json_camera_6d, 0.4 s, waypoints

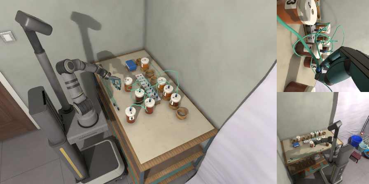R -156 -34 1400, 32 94 13, 91 -34 23, 2, tips 10 28 104, 15 48 105, 6 38 52. Base. Camera 1187, 0 -68 -73
{"arm": {"position": [-0.156, -0.034, 1.400], "rotation": [-0.260, -0.042, 0.965, 0.912, -0.338, 0.231], "gripper": 0.002, "thumb": [0.010, 0.028, 0.104], "index": [0.015, 0.048, 0.105], "middle": [0.006, 0.038, 0.052]}, "base": [0.000, 0.000, 0.000]}

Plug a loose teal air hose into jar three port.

{"arm": {"position": [-0.151, -0.079, 1.368], "rotation": [-0.089, -0.260, 0.961, 0.974, -0.223, 0.030], "gripper": 0.000, "thumb": [0.015, 0.053, 0.094], "index": [0.018, 0.024, 0.093], "middle": [0.006, 0.038, 0.052]}, "base": [0.000, 0.000, 0.000]}
